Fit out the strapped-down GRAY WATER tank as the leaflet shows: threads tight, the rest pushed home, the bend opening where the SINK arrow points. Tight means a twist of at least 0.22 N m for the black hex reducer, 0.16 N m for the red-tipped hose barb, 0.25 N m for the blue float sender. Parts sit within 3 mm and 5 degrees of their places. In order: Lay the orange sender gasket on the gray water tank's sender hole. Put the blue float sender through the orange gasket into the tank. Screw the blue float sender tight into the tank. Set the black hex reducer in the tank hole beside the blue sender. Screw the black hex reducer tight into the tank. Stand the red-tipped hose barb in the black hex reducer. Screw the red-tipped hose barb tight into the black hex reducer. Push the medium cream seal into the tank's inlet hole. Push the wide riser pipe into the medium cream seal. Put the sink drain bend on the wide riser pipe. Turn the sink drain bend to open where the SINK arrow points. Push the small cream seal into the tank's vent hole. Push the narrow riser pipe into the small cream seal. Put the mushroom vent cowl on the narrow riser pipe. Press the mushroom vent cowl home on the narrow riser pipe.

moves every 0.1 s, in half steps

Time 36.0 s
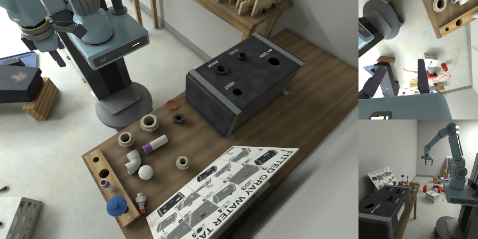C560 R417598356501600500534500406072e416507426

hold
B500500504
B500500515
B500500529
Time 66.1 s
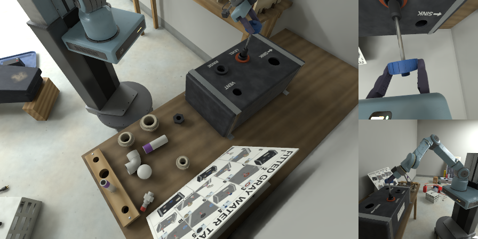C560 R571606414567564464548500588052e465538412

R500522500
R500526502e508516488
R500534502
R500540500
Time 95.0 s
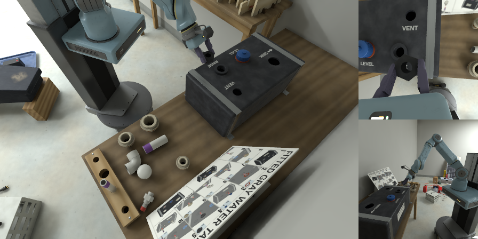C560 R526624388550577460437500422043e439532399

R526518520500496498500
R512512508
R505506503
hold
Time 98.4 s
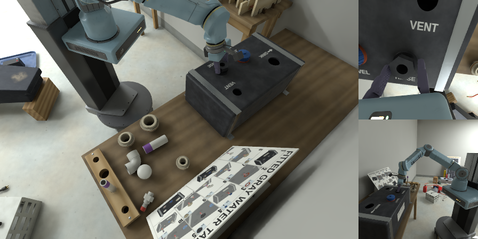C560 R538636385520597487450499414058e452556386

R514502498517426542500
R518502499510414533500e553568499
R520502501503404518500e536560498
R521502503499400504500e522546496
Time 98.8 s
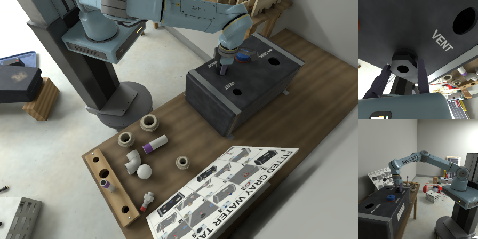C560 R542636385500600501512501401058e461571384

R524500508498400500500e518544497
R522500512498398500500e518540499
R519502515500398500500e518540499
R516500520500396500500e514536500
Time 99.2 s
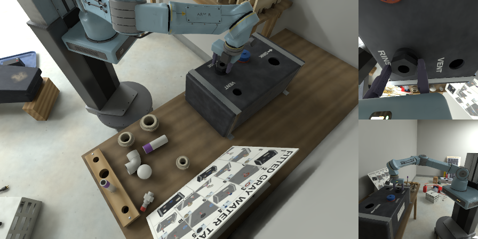C560 R547636388500600500577500437058e465580384

R512502522500396500500e510538498
R506500525500398500500e508538497
R502500526500398500500e506534497
R498500525500400500500e504524497
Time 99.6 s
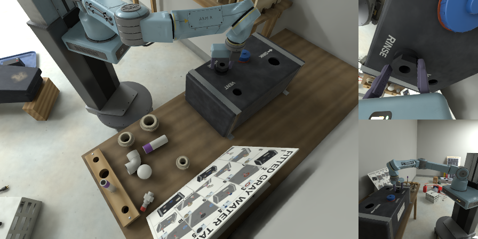C560 R549636393500600500599500510058e467588383

R494502521500404500500
R487500520500406500500
R485500519500404500500e490532490
R483500517500400500500e490538490
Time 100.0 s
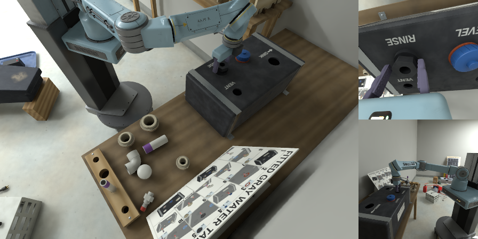C560 R546636398500600500567500574058e466593381

R478502512500396500500e488544488
R475500506500398500500e488542488
R474500502500398500500e486544488
R478502500500406500500e488540492
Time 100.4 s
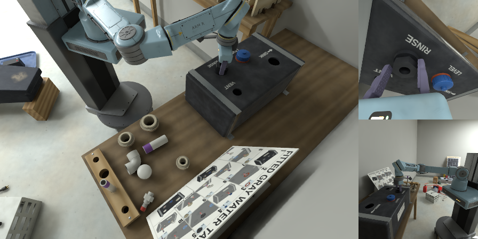C560 R541636399500600500496500600058e463602379

R485502494500432500500
R494500491500462500500
R499502492500484500500
R501500494500498500482
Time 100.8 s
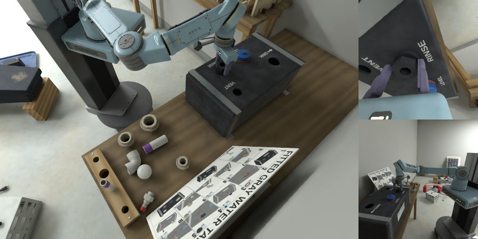C560 R539636398500600500461500592058e462607378

hold
R502500498
R502500500500500500500
hold
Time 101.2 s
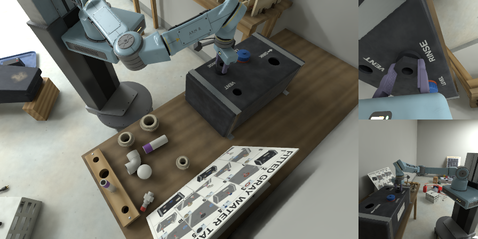C560 R539636397500600500462500593043e462606378

hold
R509498503500524500495
R517496505500552500500e511476504
R523496504500578500500e514470510
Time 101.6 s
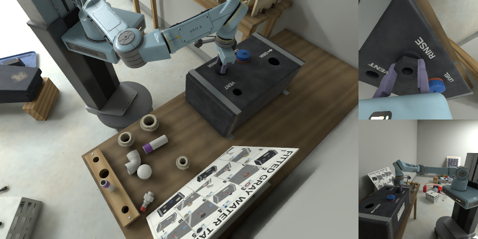C560 R541636398500600500487500599043e462604379

R527496501500592500500e512460510
R526496498500600500500e516456511
R525496492500598498500e512460510
R524496488498598500500e513456514
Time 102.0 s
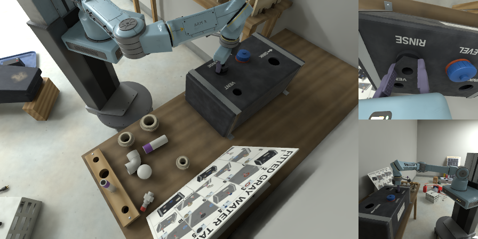C560 R545636397500600501558500582043e464596380

R522496484498600500500e513458514
R519496480498600498500e506458511
R514496477498598498500e504462510
R508496476498600500500e504464510
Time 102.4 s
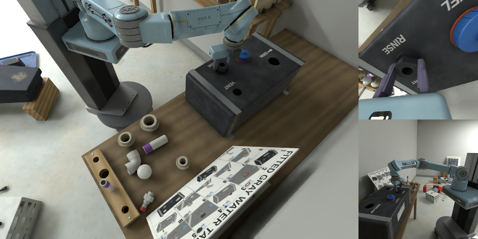C560 R547636394500600501598500519043e466588382

R504496475498600500500e501464508
R500494476498600500500e497458509
R496494476498600500500e495460507
R490494477498600502500e493462507
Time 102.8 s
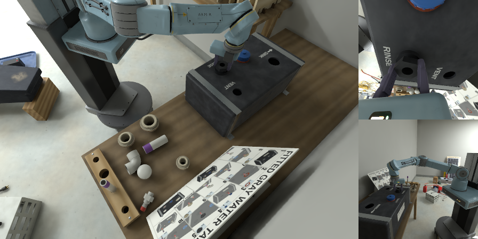C560 R547636390501600501585500447043e465580384

R486494480498600502500e491458508
R483494483498602502500e489456508
R480494487498600502500e490454510
R478494492498600502500e490454512
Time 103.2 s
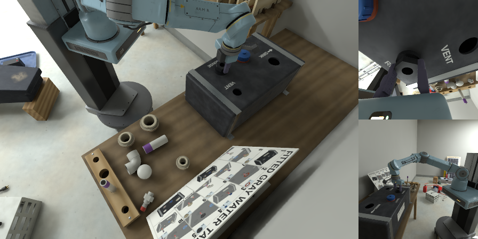C560 R544637387501600500524500403043e463572385

R477494496500600502500
R476494502500600502500
R477494506500600502500
R478494512500600502500e496454523
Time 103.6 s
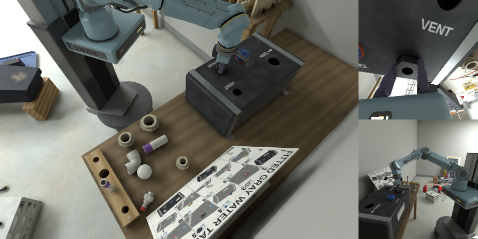C560 R540637387501600500451500413043e462562389

R480494516502600502500
R483494521502602502500
R488494524502600502500
R492494526502598500500
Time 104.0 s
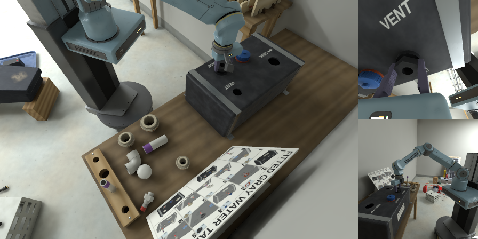C560 R537637390500600499404500471043e462553395

R497494529502598500500e512468536
R503494528502598500500e514474536
R507494529502596500500e515482530
R511494527502594500500e511492518
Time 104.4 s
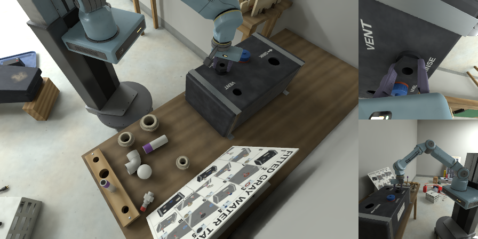C560 R537637393500600499410500543043e465547402

R515494526502592500500e510498510
R516494522502580498500e507502505
R517494517502560498500e507502505
R515494514502534498500e505502505
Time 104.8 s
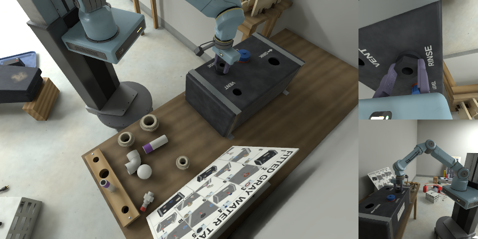C560 R538637396499600500444500583043e467547404

R512494510502514498500e503500504
Re502500502
hold
R510494508500498498515
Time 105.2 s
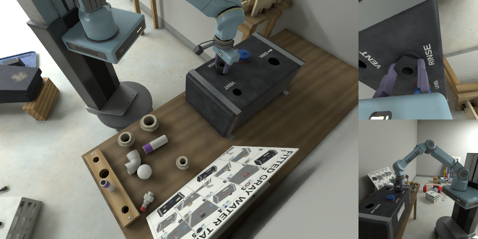C560 R538637396499600500447500585043e467548404

hold
hold
hold
R498500498502498500500
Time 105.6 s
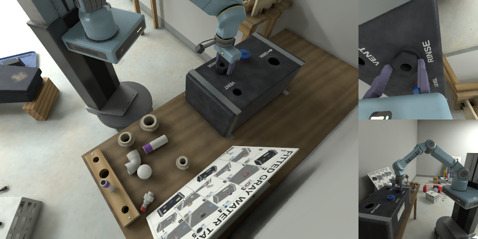C560 R539636397500600500446500584058e467547404

R494500501502480500500
R486500502500456500500
R481500495500428500500
R483498485500404500500e470520454
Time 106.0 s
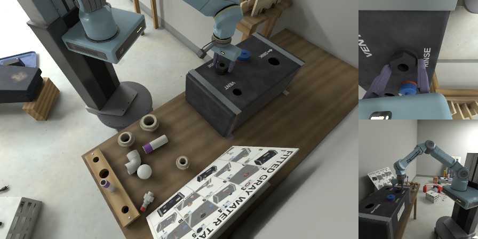C560 R536636396500600500417500555058e464548401

R488500476500396500500e471532448
R493502473500394500500e476536453
R498500474500392500500e480542457
R503500473500394500500e485546460
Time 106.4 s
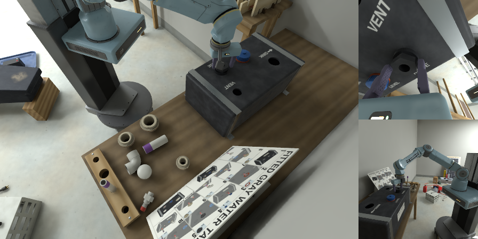C560 R535636391500600500403500477058e459556390

R508500474500394500500e492548465
R512502478500394500500e497550470
R517502481500394500500e504554475
R522502484500396502500e511556482
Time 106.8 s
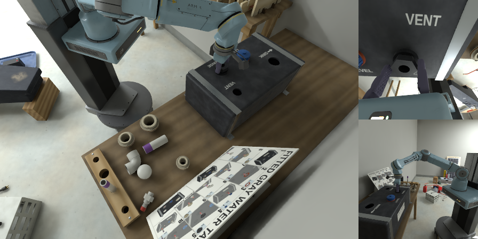C560 R539636386500600500449500414058e458567384

R525500490500394502500e518556489
R526500496500392500500e519552493
R526502500500394500500e518550497
R525502504500394500500e525546502
